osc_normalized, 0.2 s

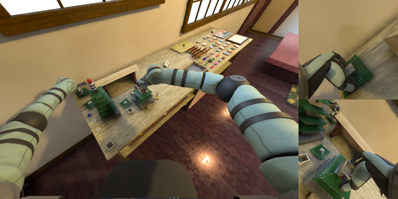R 568 46 121, -1 0 -100, 75 66 0, 24, tips 13 15 90, 13 65 91, 5 38 53. L 640 517 15, 8 -8 -99, -70 -71 0, 23, tips 14 -15 91, 14 -64 91, 5 -37 62. Base. Head 0 46. Camera 142 2 595, 60 0 -80, 0 -100 0

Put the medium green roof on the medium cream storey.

[0.000, 0.000, 0.000, 0.000, 0.000, 0.000, 0.78, 0.000, 0.000, 0.000, 0.000, 0.000, 0.000, 0.000, 0.000, 0.000, 0.004, -0.003, 0.002, 0.000, 0.000, 0.000, 0.44, 0.000, 0.000, 0.000, 0.000, 0.000, 0.000, 0.000, 0.000, 0.000, 0.000, 0.000, 0.000, 0.000, 0.000]
